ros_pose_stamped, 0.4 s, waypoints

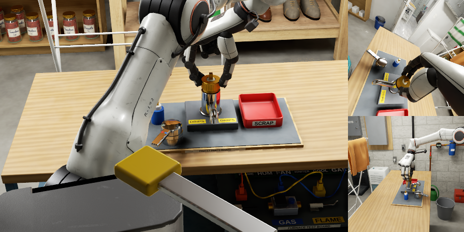R 595 -367 135, 2 -1 -100, 55 84 0, 39, tips 22 35 176, 34 95 178, 9 95 178, -15 61 79, -31 59 72. Camera -642 7 858, 82 -18 -54, -24 -97 -3
pose: {position: {x: 0.5951, y: -0.3666, z: 0.1355}, orientation: {x: 0.285, y: 0.959, z: 0.000, w: 0.008}}
gripper: {position: 0.0385}
thumb: {thumb_x: 0.0222, thumb_y: 0.0353, thumb_z: 0.1763}
index: {index_x: 0.0342, index_y: 0.0949, index_z: 0.1778}
middle: {middle_x: 0.0092, middle_y: 0.0955, middle_z: 0.1775}
ring: {ring_x: -0.0148, ring_y: 0.0612, ring_z: 0.0795}
little: {little_x: -0.0313, little_y: 0.0593, little_z: 0.0725}

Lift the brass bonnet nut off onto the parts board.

pose: {position: {x: 0.5962, y: -0.3666, z: 0.1372}, orientation: {x: 0.137, y: 0.991, z: 0.003, w: -0.001}}
gripper: {position: 0.0238}
thumb: {thumb_x: 0.0250, thumb_y: 0.0763, thumb_z: 0.1621}
index: {index_x: 0.0306, index_y: 0.0747, index_z: 0.1718}
middle: {middle_x: 0.0078, middle_y: 0.0772, middle_z: 0.1705}
ring: {ring_x: -0.0151, ring_y: 0.0618, ring_z: 0.0790}
little: {little_x: -0.0303, little_y: 0.0587, little_z: 0.0722}
